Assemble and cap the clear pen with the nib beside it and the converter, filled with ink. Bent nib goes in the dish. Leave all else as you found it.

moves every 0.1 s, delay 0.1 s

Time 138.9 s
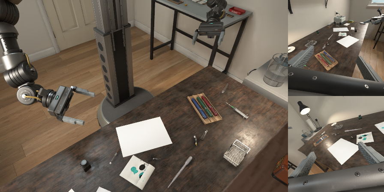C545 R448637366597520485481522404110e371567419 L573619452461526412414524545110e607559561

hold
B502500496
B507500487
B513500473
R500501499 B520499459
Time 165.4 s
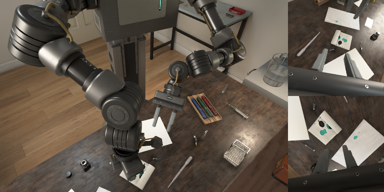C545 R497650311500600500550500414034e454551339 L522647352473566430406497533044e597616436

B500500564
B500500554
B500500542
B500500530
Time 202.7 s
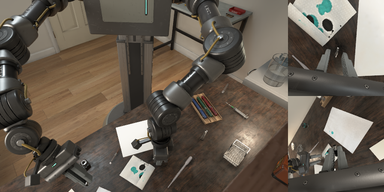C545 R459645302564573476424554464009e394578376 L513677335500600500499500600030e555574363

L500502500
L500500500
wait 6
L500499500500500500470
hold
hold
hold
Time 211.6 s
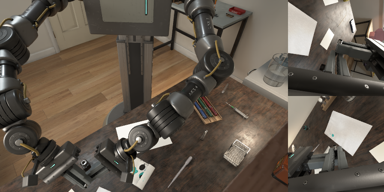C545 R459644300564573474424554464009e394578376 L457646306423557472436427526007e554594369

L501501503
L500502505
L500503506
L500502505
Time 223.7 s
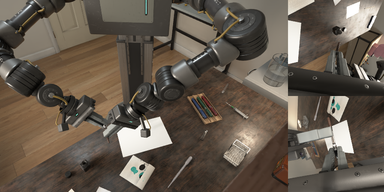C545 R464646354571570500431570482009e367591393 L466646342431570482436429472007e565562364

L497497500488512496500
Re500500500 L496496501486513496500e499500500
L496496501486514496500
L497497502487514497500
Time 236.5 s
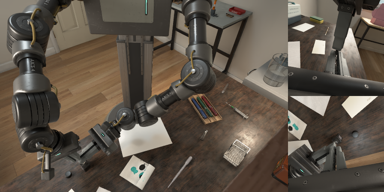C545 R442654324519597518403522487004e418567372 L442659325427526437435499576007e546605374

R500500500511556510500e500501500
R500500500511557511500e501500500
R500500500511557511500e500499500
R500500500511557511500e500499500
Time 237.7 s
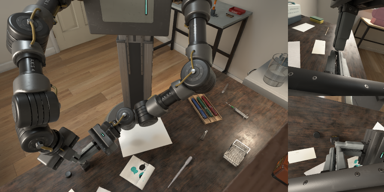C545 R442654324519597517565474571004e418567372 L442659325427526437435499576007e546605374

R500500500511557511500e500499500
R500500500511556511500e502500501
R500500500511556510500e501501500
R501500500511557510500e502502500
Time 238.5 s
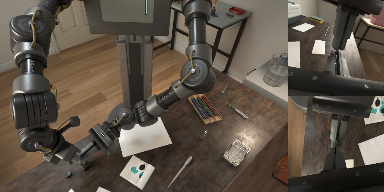C545 R442654325519597517586492449004e419569372 L442659325427526437435500576007e546605374

R500500500500500500500
hold
hold
R500500499500500500510
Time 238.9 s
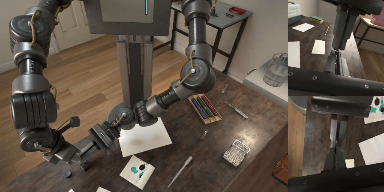C545 R442654325519597517586492449004e419569372 L442659325427526437435500576007e546605374

R500500499500500500508
hold
hold
R500500501498488498500
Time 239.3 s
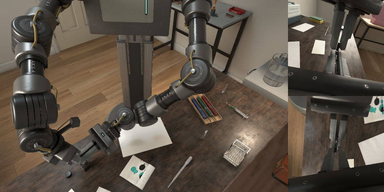C545 R442654324519597517586492449012e420569372 L442659325426525437435500576007e546605374

R500500501494468495500
R500499500490452492500
R500499500489446490500
R500499500490446490500
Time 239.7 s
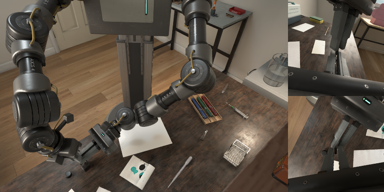C545 R442654324519597517598480505012e416565371 L442659325427525437435500576007e546605374

R500500500490446490500
R500500500490446490500
R500500500489446490500
R500499500489446490500e497496500
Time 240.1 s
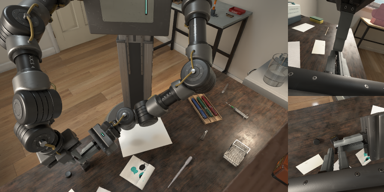C545 R442654324519597517564474573012e415561371 L442659325427525437435500576007e546605374

R500500500489446490500
R500500500489446490500e500503500
R500500500489446490500
R500500500490446490500e502502500
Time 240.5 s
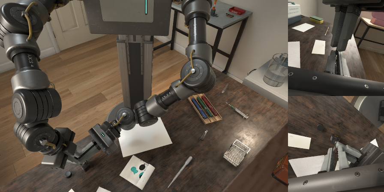C545 R442654324520597517492485598012e414561371 L442658325427526437435500576007e545605374

R500500501490445491500e502500500
R500500500489446491500e499500500
R500499500489446490500e498500500
R500500500489446490500
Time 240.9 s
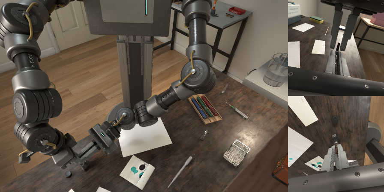C545 R442654324519597517425503566012e414561371 L442659325427526437435500576007e546605374

R500500500489446490500e500500500
R500500500490446490500
R500500500490445490500e502501500
R500500501489446491500e499502500
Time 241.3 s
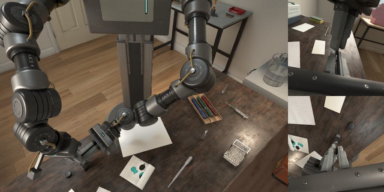C545 R442654324519597518402520494012e415560371 L442659325427525437435500576007e546605374

R500499500489446490500
R500499500489445490500e499500500
R500501501490445490500
R500500500490445490500e501500500
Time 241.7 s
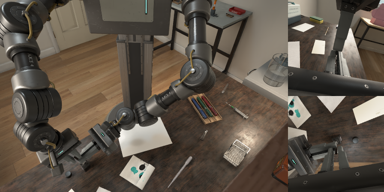C545 R442654325519597517438526426012e414560371 L442659325427525437435500576007e546605374

R500499499489446490500e499501500
R500500500491457492500
R499500500496478496500
hold
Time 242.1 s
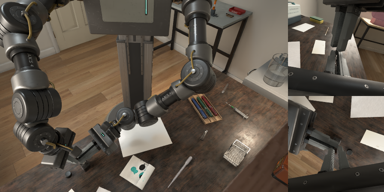C545 R442654324519597517492519402012e414560371 L442659325427526437435500576007e546605374

hold
R501500500500500500497
hold
hold
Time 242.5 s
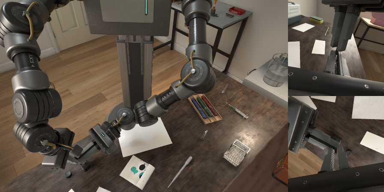C545 R442654324519597518492519402009e414560371 L442659325427526437435500576007e546605374

R500499501500500500497
hold
hold
R500500500502512502500
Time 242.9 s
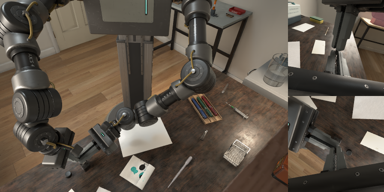C545 R442654325519597518492519402004e414560371 L442659325427526437435500576007e546605374

R500500500506532506500
R500500500509548509500e505515500
R500500499510553510500
R500500500510554510500
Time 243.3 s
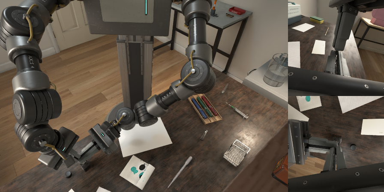C545 R442654325519597517439525425004e416565371 L442659325427526437435500576007e546606374

R500499500510554510500
R500499500510554509500e503506500
R500500500511554509500e501499500
R500500500510554510500e498498500
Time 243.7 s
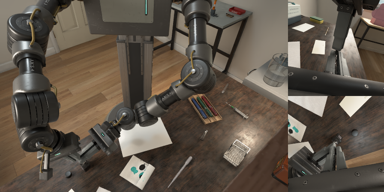C545 R442654324519597517403521492004e418567372 L442659325427526437435500576007e546605374

R500499500510554510500e499500500
R500500500510555510500e499501500
R500500500511554510500e502498500
R500500500511554510500e502499501
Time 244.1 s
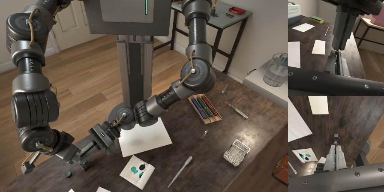C545 R442654325519597517424503564004e418567372 L442659325427525437435500576007e546605374

R500499500510554510500e499500501
R500500500510555510500e499501499
R500500500511554510500e502499500
R500500500511555510500
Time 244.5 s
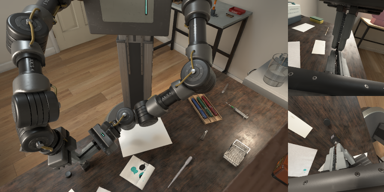C545 R442654324519597517489484598004e418567372 L442659325427526437435499576007e546605374

R501499500510555510500e499500500
R501499500510554510500e498498501
R500499500510554510500e498497500
R500500500511555510500e501499500
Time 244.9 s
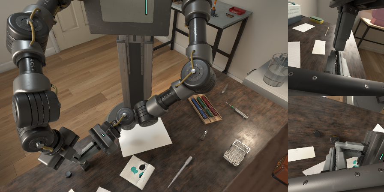C545 R442654325518597517562475575004e418567372 L442659325427525437435499576007e546606374

R500500500511555509500e499500500
R500500500510555509500e499502500
R500500500510554510500e500501500
R500500500511555510500e502501500
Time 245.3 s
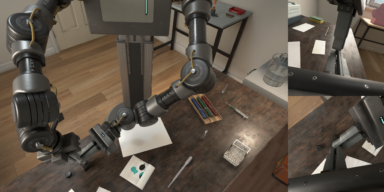C545 R442654325519597517598480506004e418567372 L442659325427526437435500576007e546605374

R500499499510554510500e502502500
R501499499508543508500
R500500500504522504500
R500500500
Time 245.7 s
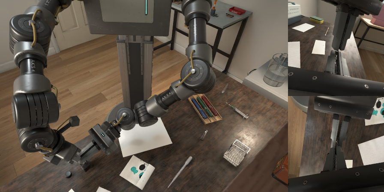C545 R442654324519597517586492449004e419569372 L442659325427525437435499576007e546605374

hold
R500500500500500500500
hold
R500500500500500500508
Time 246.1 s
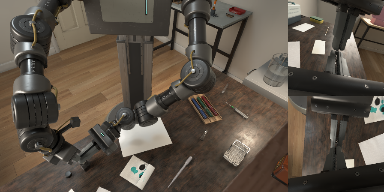C545 R442654325519597517586493449004e419569372 L442659325427526437435499576007e546605374

hold
hold
hold
R500499500499496499500
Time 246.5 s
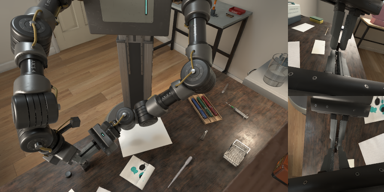C545 R442654324519597517586492449012e419569372 L442659325427526437435500576007e546605374

R500499500496479496500
R500500500492459493500
R500500500490448491500
R500499500489446490500e488486499
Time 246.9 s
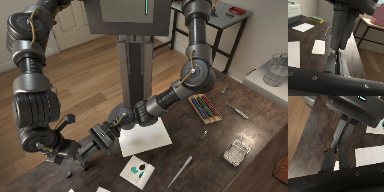C545 R442654324519597517598482494012e417566371 L442659325427526437435500576007e546605374

R500500500489446490500
R500500500490446490500
R500500501490446490500
R500499500489446490500e497497500
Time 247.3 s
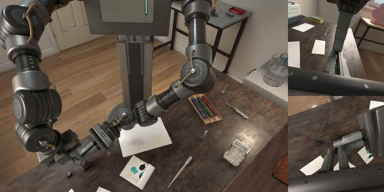C545 R442654324519597518571474566012e415561371 L442659325427526437435500576007e546605374

R500500500489446490500
R500500500490446490500e502501500
R500500500490445490500e502499500
R501500500489446490500e499502500
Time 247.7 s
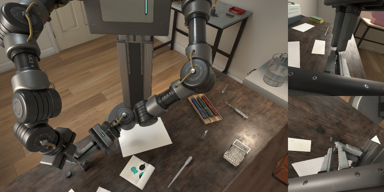C545 R442654324519597518501482598012e414561371 L442659325427525437435500576007e546605374

R500499500489446490500
R499500500489446491500e500500500
R499499500489446491500e501503500
R501500500490446490500
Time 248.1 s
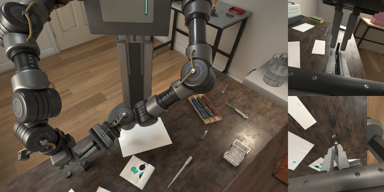C545 R442654324519597517431501572012e414561371 L442659325427526437435500576007e546605374

R500500500490446490500e500499500
R500500501489445490500e499501500
R500500500489446490500
R500500500489445490500e499499500
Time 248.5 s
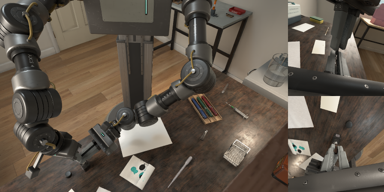C545 R442654324519597517402519503012e414560371 L442658325427526437435500576007e546605374

R500500501490446490500e500502500
R500499500490446490500e500501500
R500499499489446490500e499500500
R501500500489446490500
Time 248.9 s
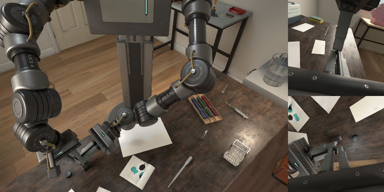C545 R442654324519597517431526432012e414561371 L442659325427526437435500576007e546605374

R500500500489446490500e499500500
R500500500490449491500e501501500
R500500501494467494500
hold
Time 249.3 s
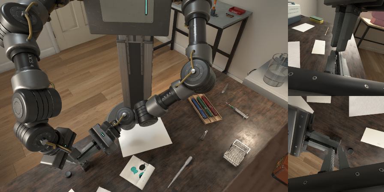C545 R442654324519597517490519402012e414560371 L442659325427525437435500576007e546605374

hold
R500500500500500500497
hold
hold
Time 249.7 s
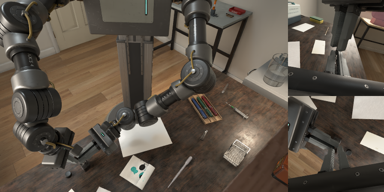C545 R442654324519597517492519402009e414560371 L442659325427526437435500576007e546605374

R500500500500500500497
hold
hold
R500500500501504501500
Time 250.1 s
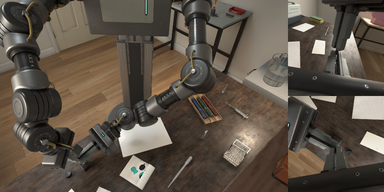C545 R442654324519597517492519402004e414560371 L442659325427526437435500576007e546605374

R500500500504521504500
R500500500508541508500
R500500500510552510500
R500500500510554510500
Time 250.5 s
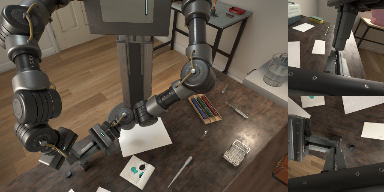C545 R442654324519597518447525419004e415563371 L442659325427526437435499576007e546605374

R500500500510554510500
R500500500510553510500
R500500500510554510500e505506500
R500500500510555510500e499500500
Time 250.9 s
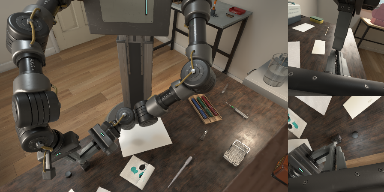C545 R442654324519597517404522482004e418567372 L442659325427525437435500576007e546605374

R500500500510555510500e497497500
R500500500510554509500e498500500
R500500500511555509500e499500500
R500500500511554510500e502499500
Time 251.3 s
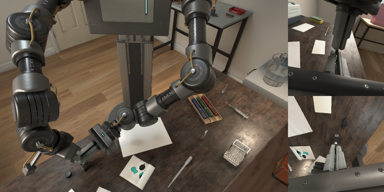C545 R442654324519597517418507556004e417567372 L442659325427526437435500576007e546605374

R500500500511554510500e501500500
R501500500510554510500e500501500
R500500500510554510500e500501500
R500500500511554510500e502499500
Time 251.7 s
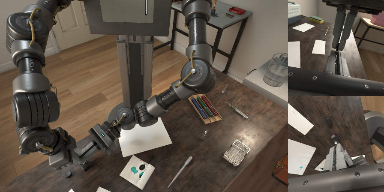C545 R442654324519597517479487597004e418567372 L442659325427525437435499576007e546605374

R500500500511555510500
R501500500510554510500e500501500
R501500500510555510500e497499500
R500500500510554510500e498498500
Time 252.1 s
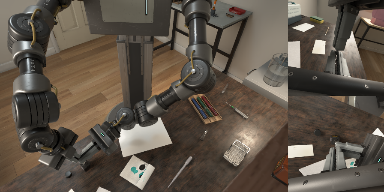C545 R442654324519597517554475581004e418567372 L442659325427525437435499576007e546605374

R500500500511555510500e501499500
R500500500511555510500e501499500
R501500500510555510500e500501500
R501500499510555510500e501501500
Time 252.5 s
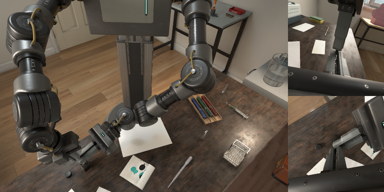C545 R442654325519597517596479516004e418567372 L442659325427525437435500576007e546605374

R500500500510555510500e501502500
R500500500510551509500e503503501
R500500500506534506500
hold
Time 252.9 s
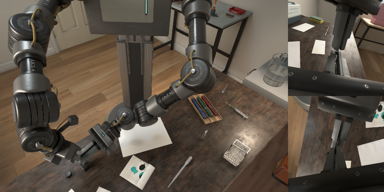C545 R442654325519597517587492451004e419568372 L442659325427526437435499576007e546605374

hold
hold
R500500499500500500508
hold
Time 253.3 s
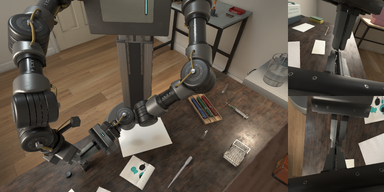C545 R442654325519597517586493449004e419568372 L442659325427526437435500576007e546605374

hold
hold
R500500500498488498500
R500500500494468494500
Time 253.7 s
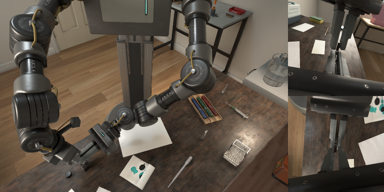C545 R442654324519597517588491453012e419568372 L442659325426526437435500576007e546605374

R500500500491452491500
R500500501489447490500
R500500501489446490500
R499499500489446490500
